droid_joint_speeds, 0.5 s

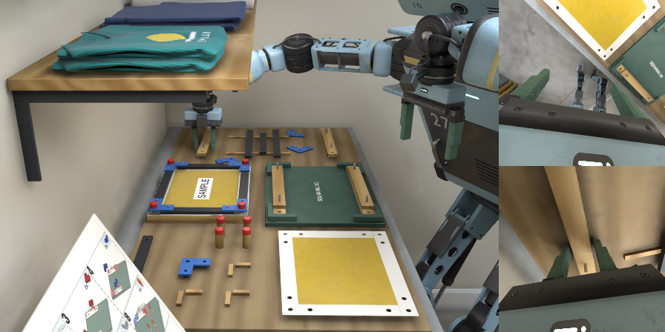R joints 118 62 -109 52 -78 75 -71, 536 -622 26, 0 0 -100, -86 50 -1, 43. L joints 140 44 -84 119 114 -100 78, 396 174 276, 0 0 -100, 0 -100 0, 110. Torso joints 387. Base. Camera 1154 919 655, -41 -82 -39, -89 45 -1

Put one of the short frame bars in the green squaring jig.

[0.05, 0.02, 0.01, 0.04, -0.02, 0.05, 0.02, 1.00, 0.00, 0.00, 0.00, 0.00, 0.00, 0.00, 0.00, 0.00, 0.000, 0.000, 0.000, 0.000]
